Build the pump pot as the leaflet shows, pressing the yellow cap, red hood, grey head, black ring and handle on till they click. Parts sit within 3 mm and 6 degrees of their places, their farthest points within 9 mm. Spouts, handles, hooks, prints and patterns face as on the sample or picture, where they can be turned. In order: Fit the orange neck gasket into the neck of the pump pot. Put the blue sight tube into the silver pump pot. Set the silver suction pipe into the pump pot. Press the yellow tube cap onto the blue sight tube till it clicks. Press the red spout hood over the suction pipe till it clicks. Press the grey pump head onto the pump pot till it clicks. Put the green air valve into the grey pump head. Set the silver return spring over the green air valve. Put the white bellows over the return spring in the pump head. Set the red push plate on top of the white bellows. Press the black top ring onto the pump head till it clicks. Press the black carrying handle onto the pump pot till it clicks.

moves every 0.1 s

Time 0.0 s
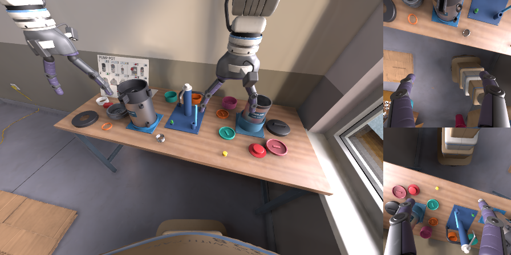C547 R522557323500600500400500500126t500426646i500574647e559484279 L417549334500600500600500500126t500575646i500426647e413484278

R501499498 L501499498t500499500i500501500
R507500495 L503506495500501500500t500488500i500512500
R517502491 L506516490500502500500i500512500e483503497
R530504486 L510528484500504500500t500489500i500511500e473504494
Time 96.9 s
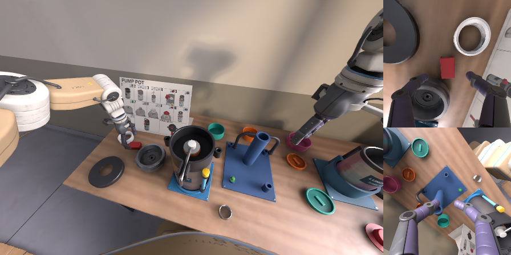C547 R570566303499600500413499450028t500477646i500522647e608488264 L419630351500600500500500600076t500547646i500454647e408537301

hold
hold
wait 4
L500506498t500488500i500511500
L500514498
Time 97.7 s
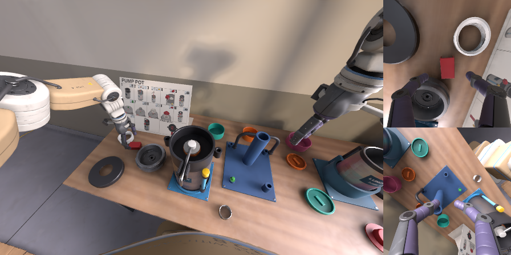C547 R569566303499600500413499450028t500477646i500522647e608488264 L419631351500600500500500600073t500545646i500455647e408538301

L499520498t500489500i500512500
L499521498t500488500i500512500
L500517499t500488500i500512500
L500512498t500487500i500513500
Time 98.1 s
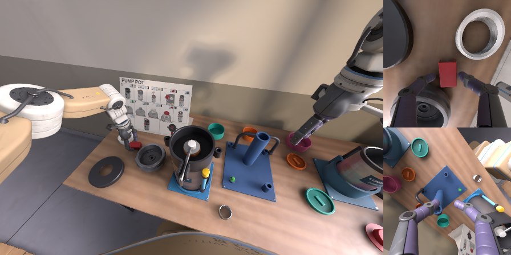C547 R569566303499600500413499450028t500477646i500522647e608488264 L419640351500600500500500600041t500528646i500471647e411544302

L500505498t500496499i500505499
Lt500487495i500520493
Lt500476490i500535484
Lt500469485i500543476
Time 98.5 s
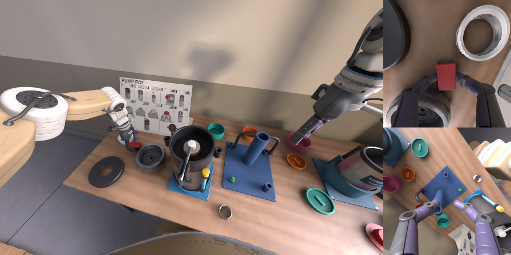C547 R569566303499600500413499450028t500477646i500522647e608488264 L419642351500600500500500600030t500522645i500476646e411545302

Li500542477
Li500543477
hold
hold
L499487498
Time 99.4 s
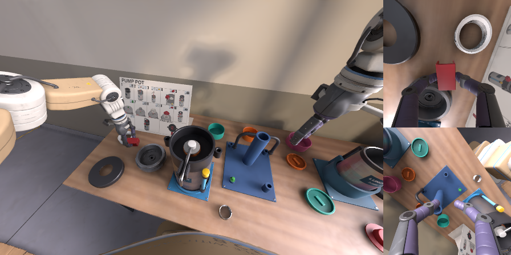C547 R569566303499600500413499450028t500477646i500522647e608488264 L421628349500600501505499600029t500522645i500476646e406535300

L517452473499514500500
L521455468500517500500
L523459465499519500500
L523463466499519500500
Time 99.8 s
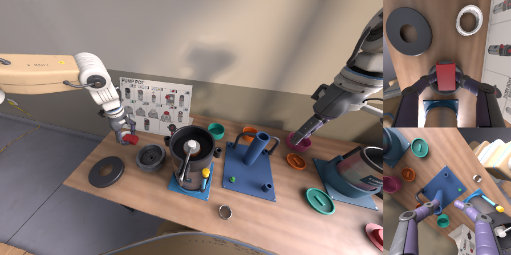C547 R569566303499600500413499450028t500477646i500522647e608488264 L429610338500600501527499596029t500522645i500476646e399521296

L524466466499520499500e501469490
L523468467499520499500e504469490
L522470468498520500500e506475492
L522471470499520500500e508477492
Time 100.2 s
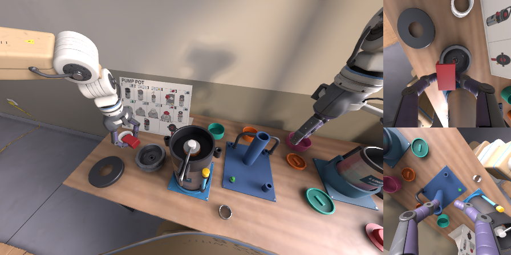C547 R569565304499600500413499450028t500477646i500522647e608488264 L438597325500600501553499585029t500522645i500476646e398509291

L521473472499520500500e511473490
L521473474499520500500e512474490
L521473474499520500500
L521475475499520500500
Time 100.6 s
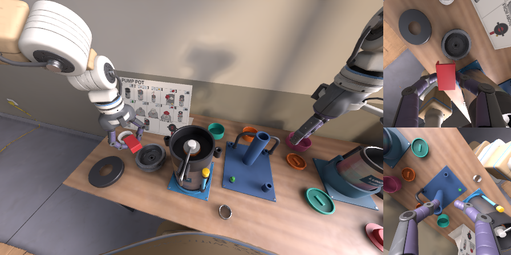C547 R569565304499600500413499450028t500477646i500522647e608488264 L447586314500600501575499567029t500522645i500476646e402498287

L521475476499520500500
L522476476499520499500
L522478476499519499500
L524482476499519500500
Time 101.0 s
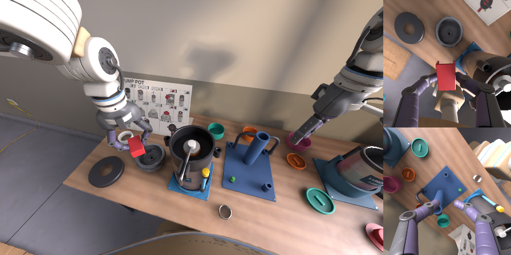C547 R569565304499600500413499450028t500477646i500522647e608488264 L455577306500600501589499546029t500522645i500476646e406492284

L526485475499520500500
L527489474499520500500
L529492474500520500500
L530496474500519499500e525492498
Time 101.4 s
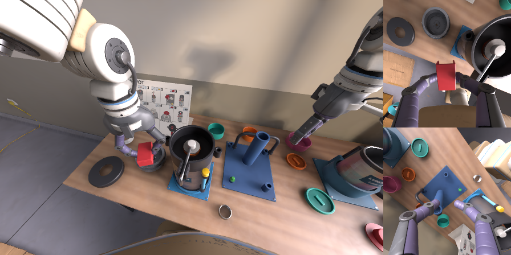C547 R569565304499600500413499450028t500477646i500522647e608488264 L466572296500600500598500519029t500522645i500476646e415487282

L530500473499519499500e526494498
L532503472499520499500
L533504474500519500500
L532506481500517499500
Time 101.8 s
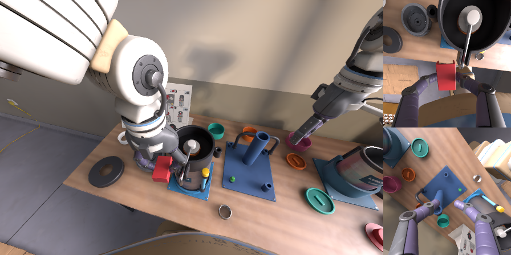C547 R569566304499600500413499450028t500477646i500522647e608488265 L481573284500600500599500488029t500522645i500476646e427485281

L529508489500515499500
L519507502499509499500
L509506510
L501503509
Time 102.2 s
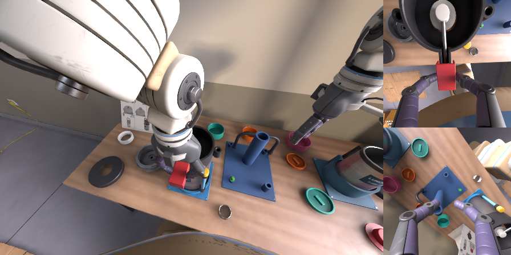C547 R569566304499600500413499450028t500477646i500522647e607488265 L490576284500600499597500474029t500522645i500476646e436487283

L499501503
hold
L499499498501500500500
hold
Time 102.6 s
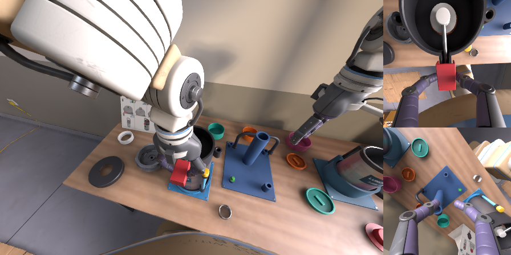C547 R569565304499600500413499450028t500477646i500522647e608488264 L490577285500600500597500474029t500522645i500476646e436488283

hold
hold
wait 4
L498499499
hold
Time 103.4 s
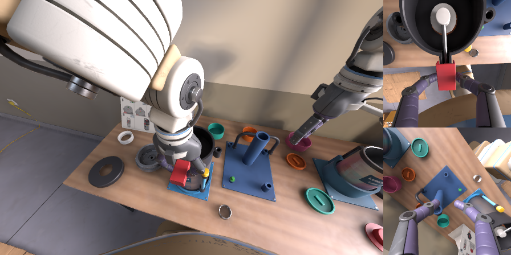C547 R569566304499600500413499450028t500477646i500522647e608488264 L490577285500600500597500474029t500522645i500476646e436488283

hold
L499499499
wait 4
L499499500
L500500502502501500500
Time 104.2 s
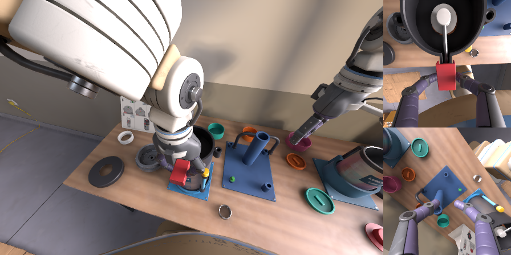C547 R569565304499600500413499450028t500477646i500522647e608488264 L490577286500600500597500474029t500522645i500476646e436488283

L500502502
L499503501502501500500
L499504500
L499504500
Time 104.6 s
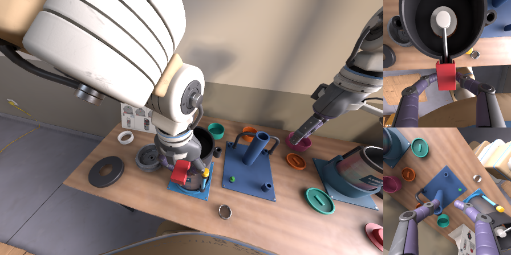C547 R569565304499600500413499450028t500477646i500522647e608488264 L490579287500600502596501473029t500522645i500476646e437488283

L499505499
L499505499
L499505498
L499504498
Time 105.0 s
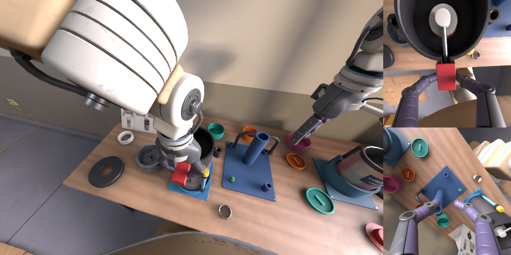C547 R569566304499600500413499450028t500477646i500522647e608488264 L490581286500600502596501473029t500522645i500476646e438489284

L499504499
L499504499
L499504499
hold
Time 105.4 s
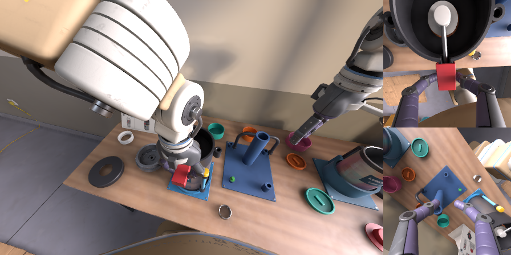C547 R569565304499600500413499450028t500477646i500522647e608488264 L490583287500600502596501473029t500522645i500476646e439490285

hold
hold
L499501499
L499504499
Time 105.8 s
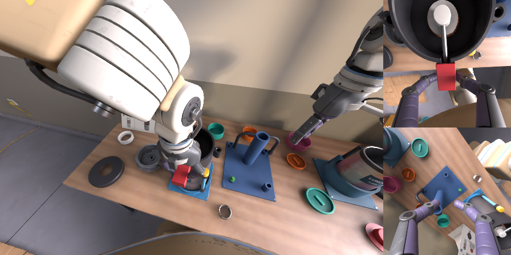C547 R569565304499600500413499450028t500477646i500522647e608488264 L490584287500600502596500473029t500521645i500476646e439491285

L499506499
L498509499
L498511499t500472487i500544476
L498512499
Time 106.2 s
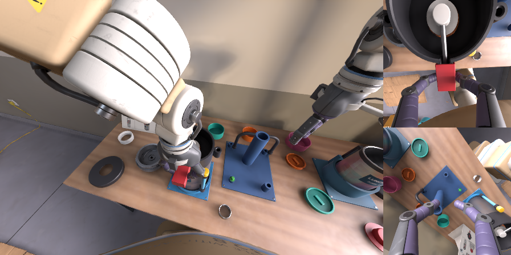C547 R569566304499600500413499450028t500477646i500522647e608488265 L490584287500600502596500473029t500521644i500476645e439491286

L498513499t500472487i500543478
L498514499500500500500
hold
L498512500
